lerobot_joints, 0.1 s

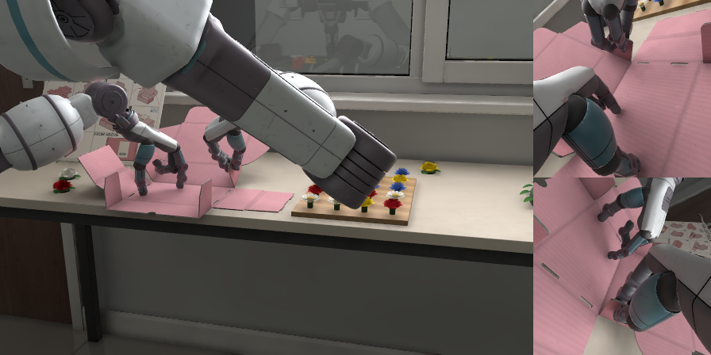R joints 71 35 -46 92 69 -60 -61, 812 -101 819, 45 -1 -89, 3 100 0, 0, tips 21 48 153, 29 65 155, 6 67 154. L joints 59 25 -35 99 40 -73 -2, 746 58 772, 0 0 -100, -76 65 0, 52, tips 21 -8 153, 20 -106 154, 8 -54 91. Torso joints 433. Base. Camera -550 -611 1199, 92 28 -28, 29 -96 -2
{"right_j1.pos": 71.2, "right_j2.pos": 35.0, "right_j3.pos": -46.0, "right_j4.pos": 92.2, "right_j5.pos": 68.7, "right_j6.pos": -59.6, "right_j7.pos": -61.2, "right_grip.pos": 0, "right_thumb_x.pos": 20.9, "right_thumb_y.pos": 48.4, "right_thumb_z.pos": 153.2, "right_index_x.pos": 29.0, "right_index_y.pos": 65.4, "right_index_z.pos": 154.8, "right_middle_x.pos": 5.6, "right_middle_y.pos": 66.9, "right_middle_z.pos": 153.7, "left_j1.pos": 58.8, "left_j2.pos": 25.2, "left_j3.pos": -35.4, "left_j4.pos": 99.4, "left_j5.pos": 40.2, "left_j6.pos": -72.6, "left_j7.pos": -1.8, "left_grip.pos": 43, "left_thumb_x.pos": 21.3, "left_thumb_y.pos": -8.2, "left_thumb_z.pos": 152.9, "left_index_x.pos": 20.4, "left_index_y.pos": -106.2, "left_index_z.pos": 153.9, "left_middle_x.pos": 8.5, "left_middle_y.pos": -54.3, "left_middle_z.pos": 90.9, "t1.pos": 432.7, "forward.pos": 0.0, "left.pos": 0.0, "turn_left.pos": 0.0}

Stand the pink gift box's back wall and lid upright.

{"right_j1.pos": 69.0, "right_j2.pos": 36.4, "right_j3.pos": -45.9, "right_j4.pos": 95.4, "right_j5.pos": 66.5, "right_j6.pos": -56.9, "right_j7.pos": -61.2, "right_grip.pos": 0, "right_thumb_x.pos": 24.5, "right_thumb_y.pos": 74.4, "right_thumb_z.pos": 142.8, "right_index_x.pos": 28.9, "right_index_y.pos": 47.7, "right_index_z.pos": 146.9, "right_middle_x.pos": 6.2, "right_middle_y.pos": 60.1, "right_middle_z.pos": 150.1, "left_j1.pos": 58.6, "left_j2.pos": 24.8, "left_j3.pos": -36.3, "left_j4.pos": 97.5, "left_j5.pos": 39.8, "left_j6.pos": -72.6, "left_j7.pos": -2.3, "left_grip.pos": 44, "left_thumb_x.pos": 21.6, "left_thumb_y.pos": -9.1, "left_thumb_z.pos": 153.2, "left_index_x.pos": 21.0, "left_index_y.pos": -108.0, "left_index_z.pos": 154.5, "left_middle_x.pos": 8.5, "left_middle_y.pos": -54.4, "left_middle_z.pos": 90.6, "t1.pos": 431.6, "forward.pos": -0.1, "left.pos": 0.0, "turn_left.pos": 0.0}
